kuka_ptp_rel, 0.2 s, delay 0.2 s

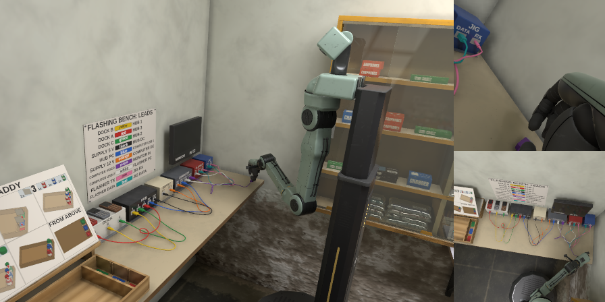R joints 34 -4 116 -15 -56 16, 506 -320 49, 23 -26 -94, 63 -69 35, 8, tips 22 37 129, 24 76 130, 8 52 89, -14 48 80. Torso joints 604. Base. Camera -286 1391 817, 47 -83 -31, -85 -51 7

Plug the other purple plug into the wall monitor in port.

PTP_REL {A1 -3.80, A2 1.26, A3 -1.44, A4 -8.86, A5 -5.91, A6 15.40}
GRIP(8.3)
